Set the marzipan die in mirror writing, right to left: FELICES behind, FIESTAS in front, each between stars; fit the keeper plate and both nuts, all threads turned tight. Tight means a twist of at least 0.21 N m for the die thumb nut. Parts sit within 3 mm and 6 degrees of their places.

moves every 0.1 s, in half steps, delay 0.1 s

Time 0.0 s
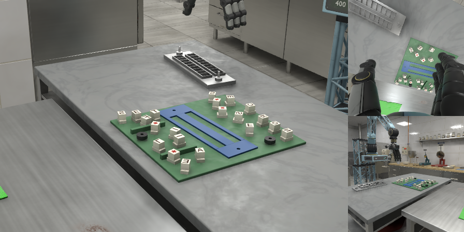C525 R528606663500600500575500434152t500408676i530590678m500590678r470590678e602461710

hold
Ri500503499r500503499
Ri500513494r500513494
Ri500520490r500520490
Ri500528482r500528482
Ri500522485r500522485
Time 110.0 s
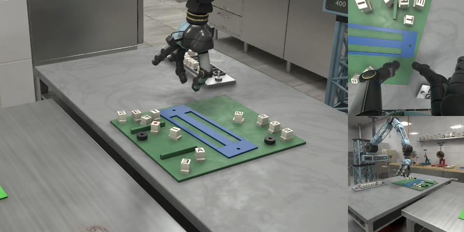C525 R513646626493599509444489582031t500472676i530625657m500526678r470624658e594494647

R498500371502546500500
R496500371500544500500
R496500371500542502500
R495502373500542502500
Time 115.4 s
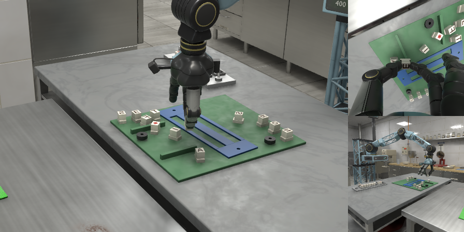C525 R512645576497599511481488598016t500479675i530597675m500518677r470596676e602521620

R508498624502450500500
R510498624502448500500
R509498626502448500500
R508498624502446499500
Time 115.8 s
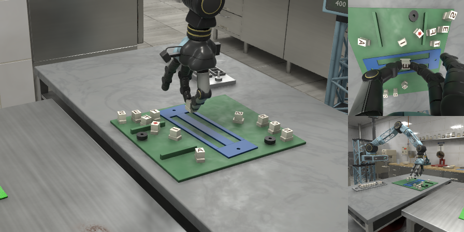C525 R514645603493599510446488583016t500479675i530594676m500518677r470595676e602503632

R508496624500444498500
R507498626500444500500
R507498626502444500500
R508498622502446500500
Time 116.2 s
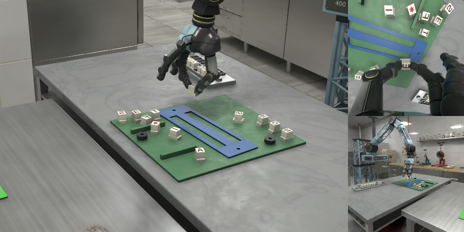C525 R516645629489599506416487553016t500479675i530594676m500518677r470595676e596489650

R507498617500448498500
R507498611500452498500
R506498605500456500500
R506498598500458500500
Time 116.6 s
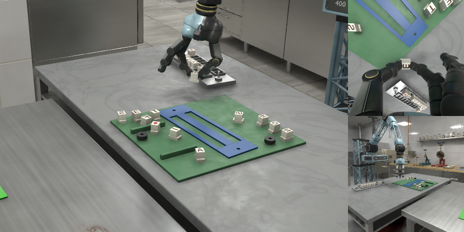C525 R518644653487599502403487519016t500479675i530594676m500518677r470595676e590480670

R506498597500460498500
R506500598500462498500e481482582
R506500598500462500500e488484571
R505498600500462500500e491486568
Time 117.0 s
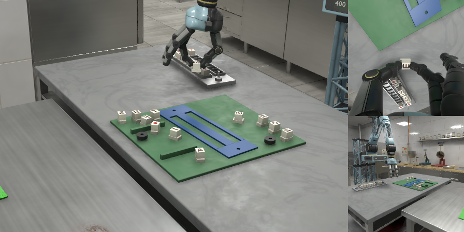C525 R520644674487599498401487489016t500479675i530594676m500518677r470595676e586476688

R504498604500464498500e491490568
R505500609500466498500e493492568
R506502607500468500500e493494568
R505506600500472500500
